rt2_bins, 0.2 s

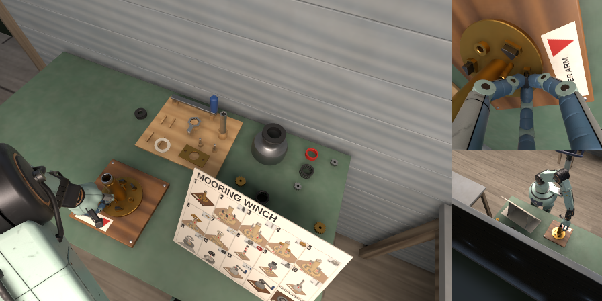R 260 407 57, 27 1 -96, -55 82 -14, 4, tips 0 -11 146, 8 5 146, -9 5 146. Base. Camera 144 -36 867, 48 18 -86, 40 -92 4

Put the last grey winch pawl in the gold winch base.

0 129 129 126 115 134 124 255 128 128 128 128 128 128 128 128 128 128 128 128
